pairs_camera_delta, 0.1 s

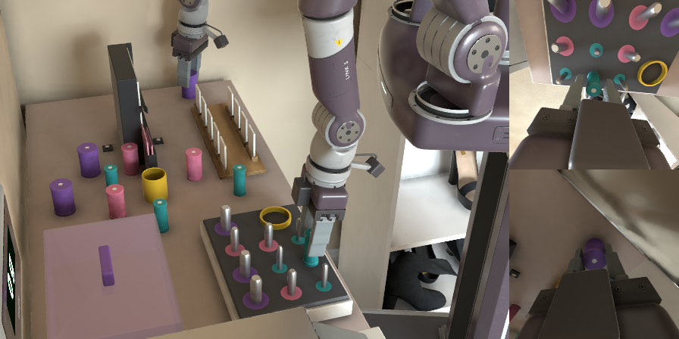R -164 -227 1755, -12 80 59, 40 -51 76, 40. L 94 115 1169, -13 84 53, -21 -54 81, 41. Base. Camera 1616, 0 -83 -56

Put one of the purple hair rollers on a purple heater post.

R: position x=+0 y=-1 z=+0 rotation rx=+0.0 ry=+0.0 rz=+0.0 grip=-10 | L: position x=+0 y=-1 z=-1 rotation rx=+0.1 ry=+0.0 rz=+0.0 | base forward=+0 left=+0 turn_left=+0.0
